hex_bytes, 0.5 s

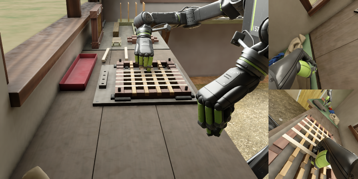R 53 360 1136, -2 100 -2, 3 -2 -100, 2, tips 16 35 123, 16 58 124, 7 45 63, -10 43 56, -22 42 51. L 159 293 522, 1 100 1, 98 -1 21, 0, tips 14 -39 123, 19 -49 125, 6 -44 68, -10 -41 60, -21 -40 55. Base. Camera 378, 0 36 93, 100 1 0

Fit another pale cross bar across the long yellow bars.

7F77F97AB800800800CC87FB7178297F18F982C8017EC8428077E48358017DF8348037F6804800800800FFF800800800800800800800800800800800800800800800800800800
